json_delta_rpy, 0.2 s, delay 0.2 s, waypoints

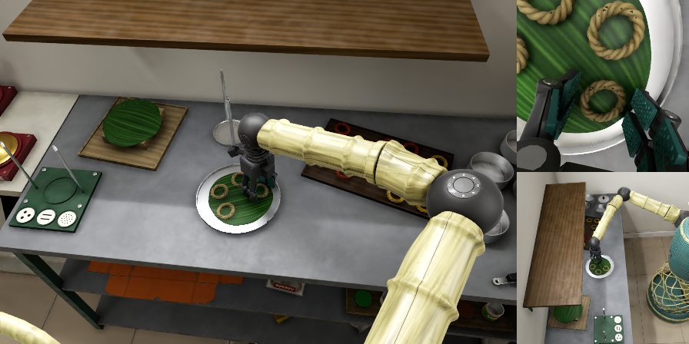R 782 -74 26, 0 0 -100, 80 -60 0, 60. Base. Camera 106 -189 958, 61 10 -78, 12 -99 -4

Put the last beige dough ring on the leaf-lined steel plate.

{"arm": {"position": {"x": 4.4, "y": -7.0, "z": 30.2}, "rotation": {"roll": -0.1, "pitch": -0.2, "yaw": -0.5}}, "base": {"forward": 0.0, "left": 0.0, "turn_left": -0.1}}
